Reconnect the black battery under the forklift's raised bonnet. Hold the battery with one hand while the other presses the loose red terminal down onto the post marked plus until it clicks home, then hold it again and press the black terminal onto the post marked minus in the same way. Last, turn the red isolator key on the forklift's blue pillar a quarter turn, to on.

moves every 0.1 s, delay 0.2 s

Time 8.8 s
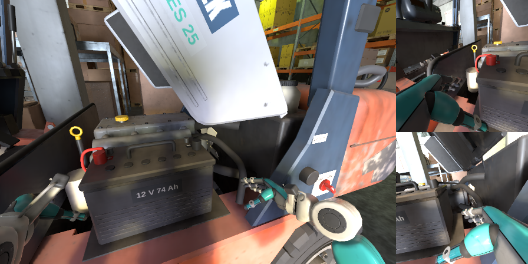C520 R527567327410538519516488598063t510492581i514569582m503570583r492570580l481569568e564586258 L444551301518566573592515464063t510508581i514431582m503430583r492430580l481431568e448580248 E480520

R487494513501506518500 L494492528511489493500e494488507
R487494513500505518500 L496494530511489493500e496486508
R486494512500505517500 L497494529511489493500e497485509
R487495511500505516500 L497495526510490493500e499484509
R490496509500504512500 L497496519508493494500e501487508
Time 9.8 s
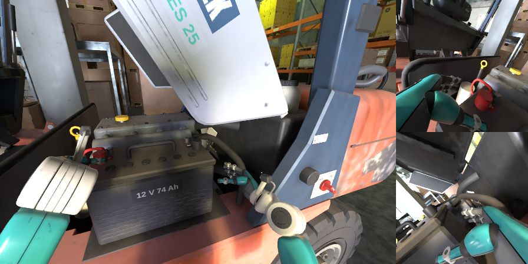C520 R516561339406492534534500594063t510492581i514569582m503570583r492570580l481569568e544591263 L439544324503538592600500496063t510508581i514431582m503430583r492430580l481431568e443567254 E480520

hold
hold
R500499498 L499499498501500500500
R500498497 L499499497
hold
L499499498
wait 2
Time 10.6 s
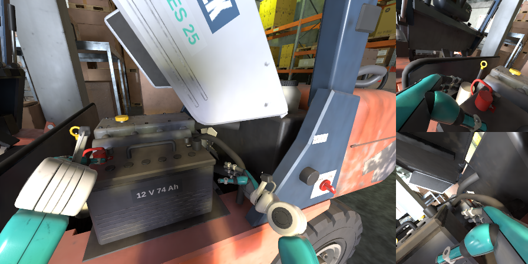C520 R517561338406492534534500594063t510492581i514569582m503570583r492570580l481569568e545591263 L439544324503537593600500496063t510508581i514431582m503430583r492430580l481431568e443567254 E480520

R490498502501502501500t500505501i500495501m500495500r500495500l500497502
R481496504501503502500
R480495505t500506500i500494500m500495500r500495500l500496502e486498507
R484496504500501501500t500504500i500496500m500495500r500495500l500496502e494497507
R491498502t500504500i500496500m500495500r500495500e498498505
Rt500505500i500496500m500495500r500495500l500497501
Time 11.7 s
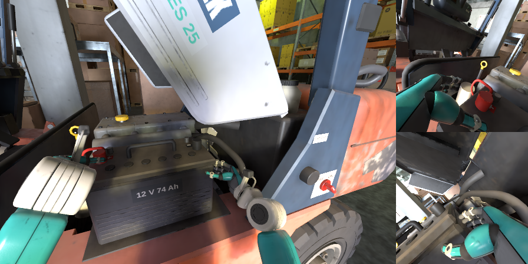C520 R509560341408490537537501593043t510505582i514557583m503557583r492557580l482559572e539590265 L439543324503537593600500496063t510508581i514431582m503430583r492430580l481431568e443567254 E480520

Rt500504500i500495500m500495500r500495500l500495500
Rt500504500i500495500m500499500r500495500l500494500
Rt500504500i500494500r500495500l500494500
Rt500504500i500494500m500501500r500499500l500495500
Rt500505500i500499500m500501500l500495500
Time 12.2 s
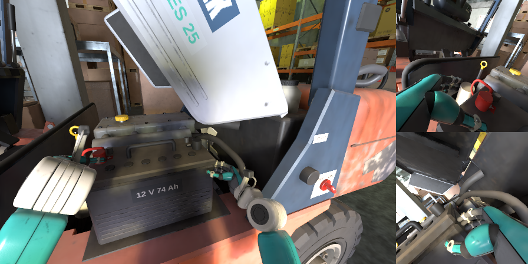C520 R509560341408490537537501593031t510511582i514550583m503552583r492550580l482549572e539590265 L439544324503537593600500496063t510508581i514431582m503430583r492430580l481431568e443567254 E480520

Rt500505500l500495500
Rt501509498i500491498m500496499r500498499l500501500 L500501502
Ri500490498l500502500 L499503509e498493502
Ri500489498m500496499l500501500 L499505515e499489504
Rt500508498i500491498 L497507520
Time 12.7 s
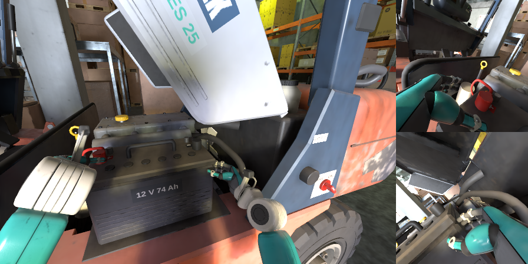C520 R509560341408490537537501593026t510515582i514549583m503552583r492550580l482542572e539591265 L439544325503537593600500496063t510508581i514431582m503430583r492430580l481431568e443567254 E480520

Rm500498500 L498507519
L499505512
L500502505500501500500
L500500501
hold
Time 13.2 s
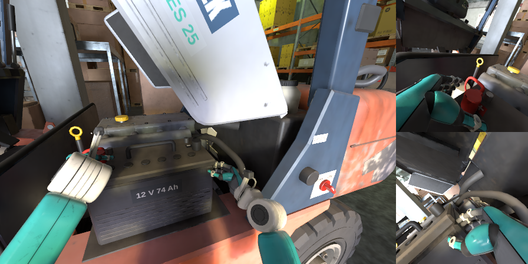C520 R509560341408490537537501593023t510516582i515547583m503550582r492548580l481543572e539591265 L438548334503537593600500496063t510508581i514431582m503430583r492430580l481431568e445563257 E480520

hold
Lt500496501m500505500
Lt499489501i500503501m500512501
Lt499480502i501512503m500512501
Lt500473500i502512503m499507502
Li501512502m499507502
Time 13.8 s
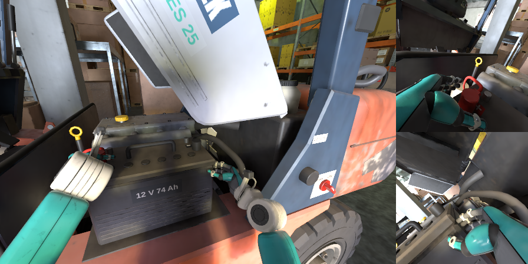C520 R509560341408490537537501593023t510516582i515547583m503550582r492548580l481543572e539591265 L438548335504538593600500496060t510503582i514431582m503436583r492430580l481431568e445563257 E480520

Lt501482498i500512501m499507501
Lt501490498i499512500m500509500
Lt502486496i499512499m500510499
Lt501484496i499512499m501511498
Lt501482495i499512499m501511498
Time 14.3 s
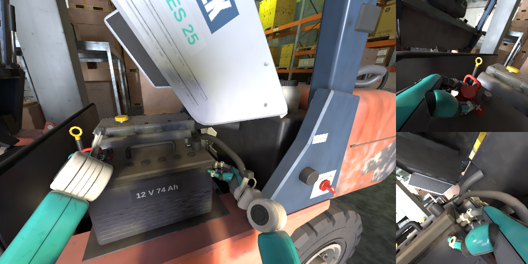C520 R509560341408490537537501593023t510516582i515547583m503550582r492548580l481543572e539591265 L438548335504538593600500496024t509481584i515447585m502446585r492430580l481431568e445563257 E480520

Lt501480494i499512498m501511497
Lt500479494i499512498
L499499498t500478493
L499494499
L499489501501501499500
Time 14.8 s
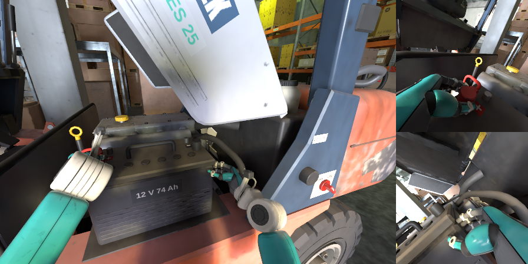C520 R509560341408490537537501593023t510516582i515547583m503550582r492548580l481543572e539591265 L438548335504538593600500496022t509482584i515450585m502449585r492430580l481431568e445563257 E480520

L500483506502502500500
L501480511503503501500
L502484516504504503500
L502491519504505504500
L502496516504505503500
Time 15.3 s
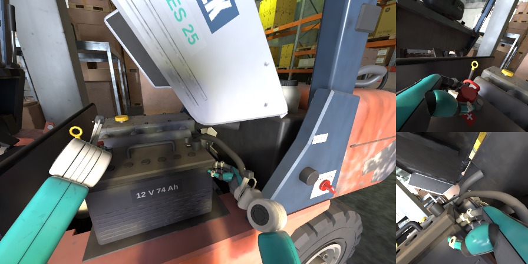C520 R509560341408490537537501593023t510516582i515547583m503550582r492548580l481543572e539591264 L438542338506536593600500493022t507481584i515450585m502449585r492430580l481431568e446558259 E480520

L502498511503504502500
L500499505
hold
hold
Rt501507498i499492498
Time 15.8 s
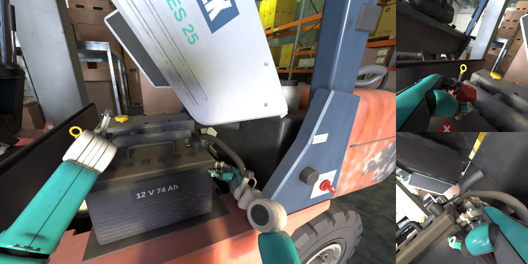C520 R509560341408490537537501593023t510516582i515547583m503550582r492548580l481543572e539591264 L440539347512531594599505486022t508481584i514450585m502449585r492430580l481431568e450551262 E480520

hold
hold
L500499496
hold
L500499496
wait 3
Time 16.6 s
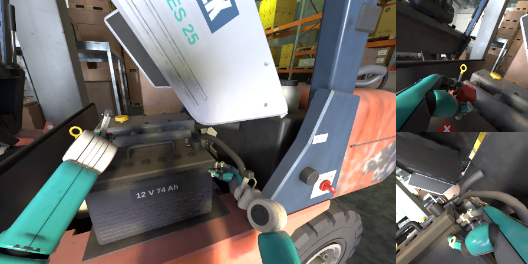C520 R509560341408490537537501593022t510516581i514547583m503550582r492548580l481543572e539591264 L440539346511531594599505486022t508481584i514450585m502449585r492430580l481431568e450552262 E480520

L499499497503501499500
L499498497507502497500
L499499498510502496500
L499500498511502495500
L499500498510502495500
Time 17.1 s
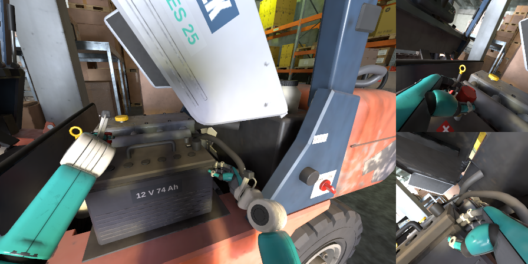C520 R509560341408490537537501593022t510516581i514547583m503550582r492548580l481543572e539591264 L439539346514525596599504485022t508481584i514450585m502449585r492430580l481431568e449553261 E480520

L499500498508502497500
hold
hold
L500499497
hold
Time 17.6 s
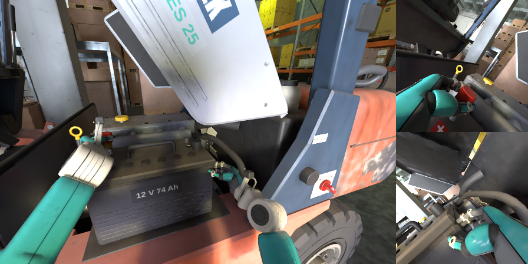C520 R509560341408490537537501593022t510516581i514547583m503550582r492548580l481543572e539591264 L439539347517512598598500482022t508482584i514450585m502450585r492430580l481431568e449557260 E480520

hold
L500499500
L500500502
L500502501
L500505498
L500505496
L499504495501500499500
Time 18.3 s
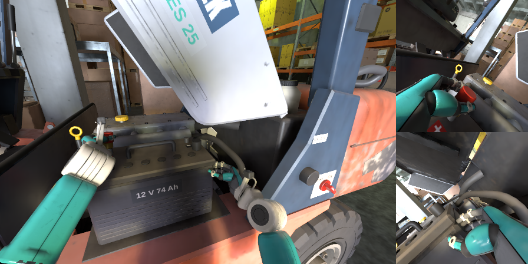C520 R509560341408490537537501593022t510516581i514547583m503550582r492548580l481543572e539591264 L439540348517512598598500482022t508481584i514450585m502450585r492430580l481431568e450556261 E480520

L499503495
L499503496
hold
L499500497
hold
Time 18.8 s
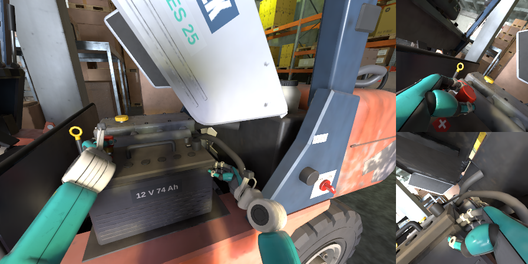C520 R509560341408490537537501593022t510516581i514547583m503550582r492548580l481543572e539591264 L439542347517511598598499483022t507481584i515450585m502449585r492430580l481431568e449559260 E480520

Rt500506499m500497499
L500499497501500500500
L500498498507501498500
L500497498512500495500
L500498498509500496500
L500500497
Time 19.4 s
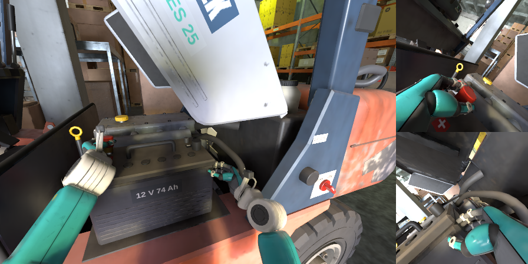C520 R509560341408490537537501593022t510516582i514547583m503550582r492548580l481543572e539591264 L439542347518504598598498482022t507481584i515450585m502449585r492430580l481431568e449560260 E480520

hold
hold
hold
L499499499
hold
L500499499500500500500
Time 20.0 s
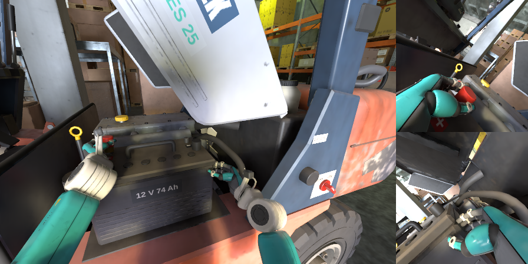C520 R509560341408490537537501593022t510516582i514547583m503550582r492548580l481543572e539591264 L439542347518499598598497482022t507481584i515450585m502449585r492430580l481431568e450561259 E480520

L500499499498500501500
L500500498495500501500
L500501497493500501500
hold
hold
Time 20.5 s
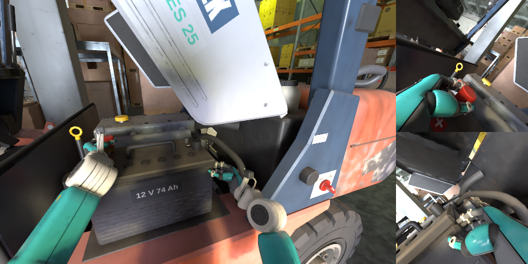C520 R509560341408490537537501593022t510516582i514547583m503550582r492548580l481543572e539591265 L440542348518504598598497483022t508481584i515450585m502449585r492430580l481431568e450560260 E480520

hold
L499500497494501501500t504487495
L499499497489501502500t504485493e497488503
L500498497487500502500
L500498496488500502500t503480492
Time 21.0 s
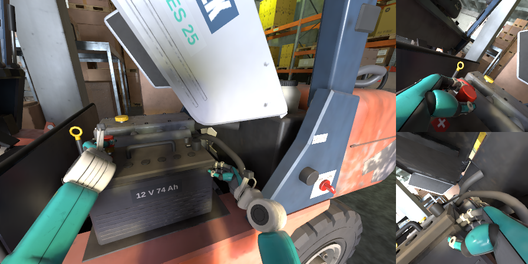C520 R509560341408490537537501593022t510516582i514547583m503550582r492548580l481543572e539591265 L439543347518513598598497482022t509482584i515450585m503449585r492430580l481431568e450559260 E480520

L500499496493500501500t504472488
Lt505466483
hold
Lt500492499
Lt499490498i499505499m500504497
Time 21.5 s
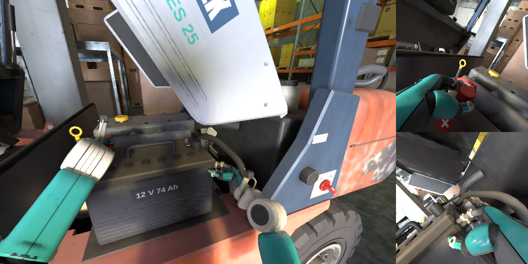C520 R509560341408490537537501593022t510516582i514547583m503549582r492548580l481543572e539591264 L440542347517526595599497483022t510479583i515447585m503447586r492430580l481431568e449554261 E480520

Lt502477490i499506498m500509497
Lt503474489i499504499
Lt502476490i499506499
Lt501478490i499508499
Lm500510497
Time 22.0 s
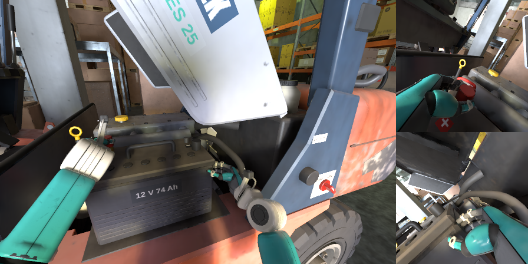C520 R508560341408490537537501593022t510516582i514546583m503549582r492548580l481543572e539591264 L440543347517526595598497483022t510478583i515446584m503446585r492430580l481431568e449554261 E480520

Li499507498
hold
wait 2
L499502496499500501500
L500505496499500502500
L500508496499500502500
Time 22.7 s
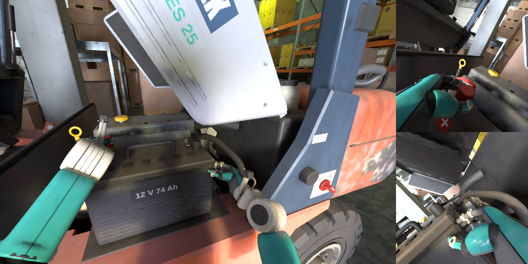C520 R508560341408490537537501593022t510516582i514546583m503549582r492548580l481543572e539591264 L439543347517526595598497483022t510478583i515446583m502446584r492430580l481431568e449554261 E480520

L500509497498500502500
L500507497
hold
hold
hold
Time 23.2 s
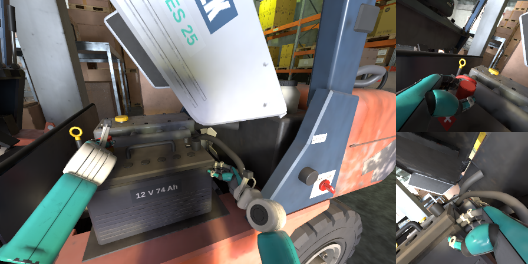C520 R508560341408490537537501593022t510516582i514547583m503550582r492548580l481543572e539591265 L440545347517528594598501482022t516475582i516444583m504444584r492430580l481431568e449555261 E480520

L499503497t498490496i499505500m499506499
L498501497500500500500t499500500i500501500m500501500
L498499497t499502500i500498500m500498500
L498497496500500501500t499504500i500496500m500496500
L498492496502499504500t497516500i500490500m500490499
L498488495503498507500t495523499i499492500m500493499
L500487495503498508500t495517499i499499500m499500499
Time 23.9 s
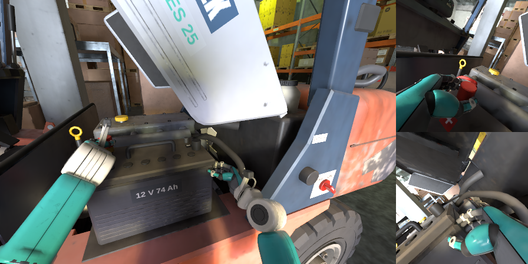C520 R509560341408490537537501593022t510516582i514546583m503549582r492548580l481543572e539591265 L440544346516529594598503482030t516480582i516440583m504441584r492430580l481431568e449556261 E480520

L500489495503499508500t496507499i499506500m499504499
L500493496i499506500
L500497497501500502500r500502500l500501501
Lm500501500r500505500l500503502
Lr500507500l500505503
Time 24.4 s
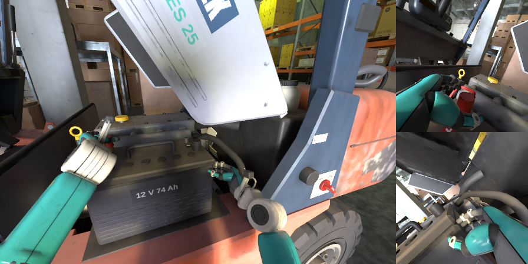C520 R509560341408490537537501593022t510516582i514546583m503549582r492548580l481543572e539591265 L439539345511526596598515485049t511499582i514440583m503439583r492430580l481431568e448555261 E480520

Lt499493500i500504500r500498500l500499499
Lt499488500i500515500r500495500
Rt501507499m501499500 Lt500490500i501513501
Li500512501
Li500512499
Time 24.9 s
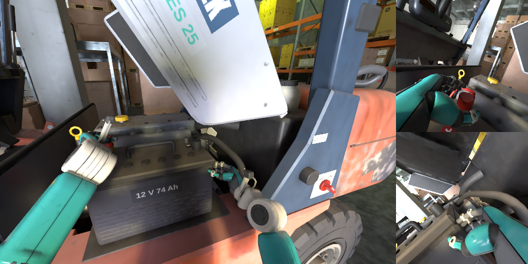C520 R509560341408490537537501593022t510516582i514546583m503549582r492548580l481543572e539591265 L440539345511526596598516485036t510490582i514450583m503440583r492431580l482434569e448556261 E480520

hold
L499499498
hold
hold
hold
L500500499
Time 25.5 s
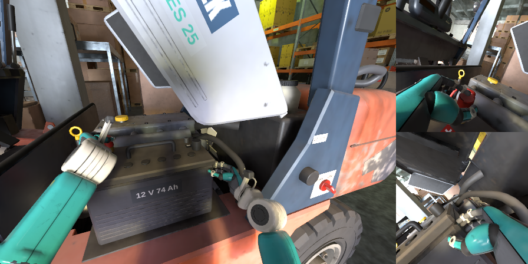C520 R509560341408490537537501593022t510516582i514547583m504549582r492548580l481543572e539591265 L439539346511526596598516485025t510487582i514464583m503440583r492430580l482433568e448555261 E480520

L500501500
L500503499
L499505498
L499506498
L499506498i499501500
L499508498i498502500
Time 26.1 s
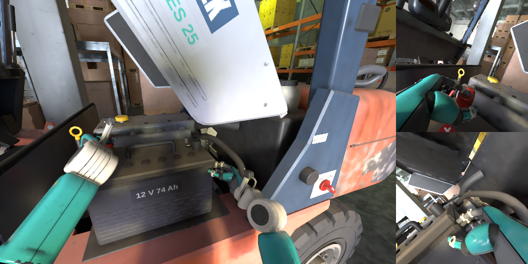C520 R509560341408490537537501593022t510516582i514547583m504549582r492548580l481543572e539591265 L440540346511526596598516485025t510487582i514464583m503440583r492430580l482432568e448556261 E480520

L498509499i497504499
Li496508498
Li496510497
hold
hold
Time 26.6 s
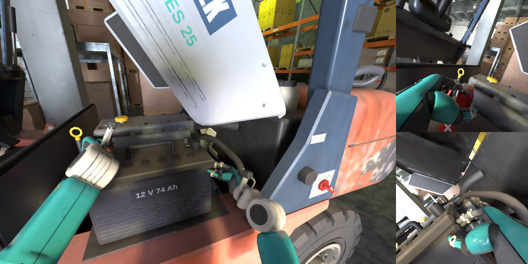C520 R508560342408489537537501593021t510517582i514547583m504550582r492548580l481543572e538591265 L439541347511524596597517485027t510487582i515461584m503440583r492430580l482432568e448557261 E480520

L498509499
L498511498
L498513499
L497514499
hold
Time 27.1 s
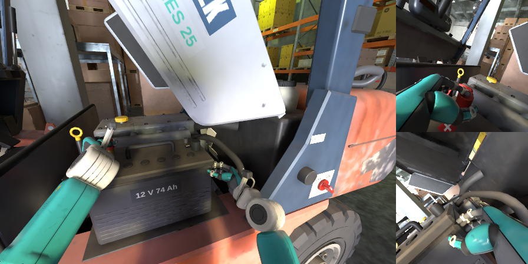C520 R508560342408489537537501593021t510517582i514546583m504549582r492548580l481543572e538591266 L439542347511524597597517485026t510487582i513463584m503440583r492430580l482432568e448557262 E480520

R499500500m499499500 L498500500500500500500
hold
Ri499493499
Ri499494499 Li500507498
hold
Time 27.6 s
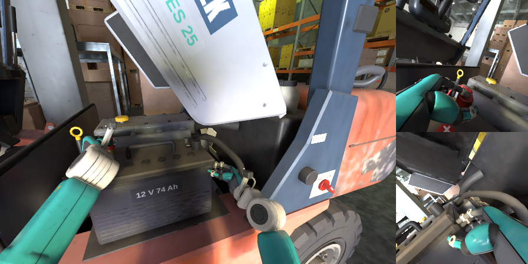C520 R509560342408490537537501593021t511517582i514546583m503549582r492548580l481543572e539591266 L440541347511522597597518484025t510487582i512465583m503440583r492430580l482432568e448557261 E480520

R498499499 Lt500494500i500508497m500507500
Lt500492500i500508497m500508500
hold
Li501508497m500503500
Li501508497m500505500
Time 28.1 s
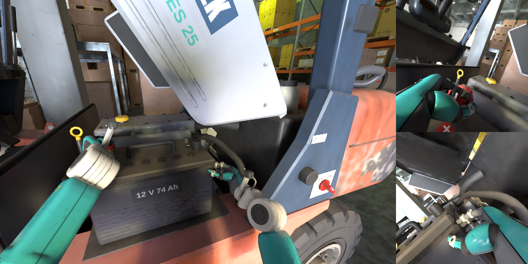C520 R509560342408490537537501593021t511517582i513546583m503549582r492548580l481543572e539591265 L440541347511523597597518485016t510481582i512466583m503446583r492430580l482432568e449557261 E480520

Lt501497500m500506499
Lt500496500i500509497m500508499
Lt500495500m500509498
Lt500495499
Lt500494498m500509497
Lt500493496i500509496m500510496
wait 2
Rt499507498 L501501498
L501499498m501499501
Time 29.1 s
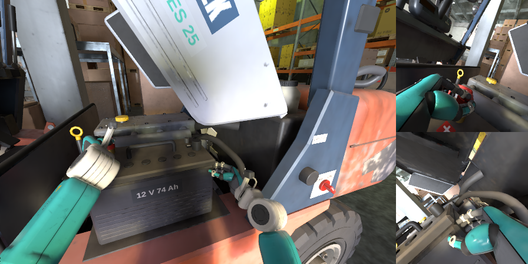C520 R509560341408490537537501593021t511517582i513546583m503549582r492548580l481543572e540591265 L440541347511523597597518485013t511481581i512468582m502448582r492430580l482432568e449557261 E480520

Li500506498m501499502
Li500499500m502500502
Lt501494498i501504498m502503501
Lm501506499
R499500498t500505499i500496499 Lt500497499i501504498m500505499
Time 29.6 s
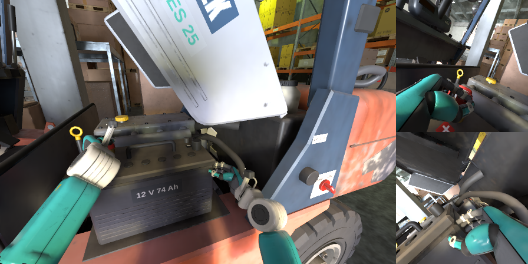C520 R509560341408490537537501593020t510517582i513546583m503549582r492548580l481543572e539591265 L440541347511523597597517485011t510479581i512472581m503445584r492430580l482432568e449556261 E480520

R502500497t500502500i500499500 Lt500499500i500501500m500501500
R507500495t500499500i500501500m500501500r500501500l500501500 L500500497t500501500i500498500m500498500
R512498493500502499500t500496500i500504500m500504500r500504500l500504500 L500500496t500502500i499496501m500495500l500498499
R513496491499504498500t500487500i500512500m500511500r500511500l500513500 L500500493t500504500i499494500m500494499
R507491490498508496500t500477500i500521500m500519501r500519501l499522497e496502497 L499498486t500517502i496469501m500485499
R500485491498512494500t500479500l500517497e489500501 L498497478501501499500t500516501i498465499m499491499
